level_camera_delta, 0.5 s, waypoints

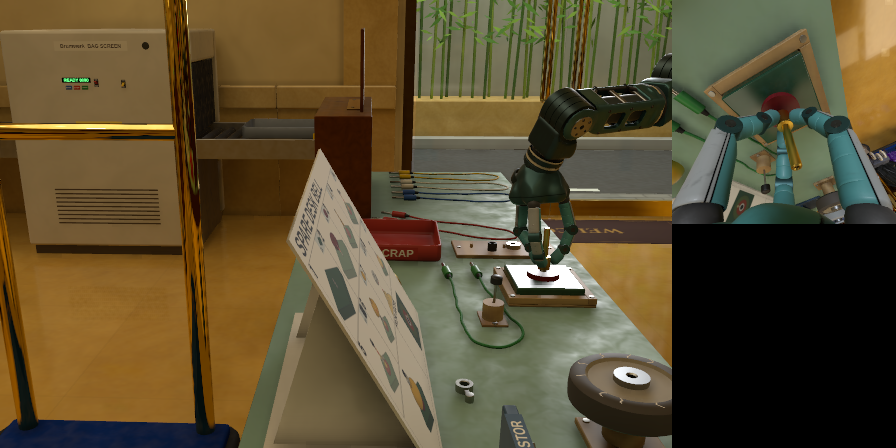R 350 381 1047, 10 98 -19, 49 -22 -84, 15, tips 0 -15 152, 14 8 152, -15 8 152. Base. Camera 1323, 0 29 96, 100 0 0

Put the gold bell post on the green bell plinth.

R502499500493629499485t500505498i495496497m505496497 B500500500
